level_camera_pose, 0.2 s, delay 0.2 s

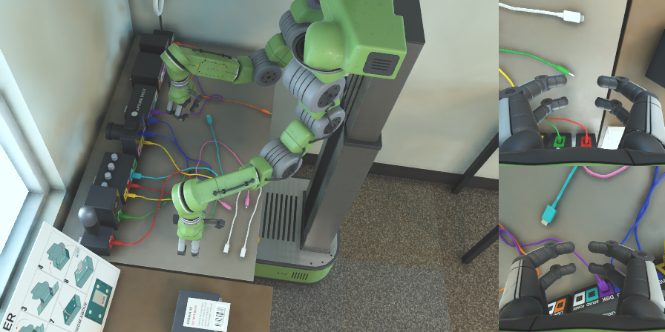R -126 1276 1083, 8 100 0, -58 5 -81, 17, tips 18 -16 131, 18 16 130, -18 17 130, -18 -17 130. L -69 1264 591, 0 100 0, -11 0 -99, 40, tips 18 28 131, 18 -28 131, -18 -28 130, -18 28 130. Base. Camera 1337, 6 82 56, 100 -8 0
R469819521508600500442505419017t500500500i500500500m500500500r500500500 L483816398500600500489500401040t500500500i500500500m500500500r500500500 B500500500

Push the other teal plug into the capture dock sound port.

R489823517500600499405500468016 Lm500499500
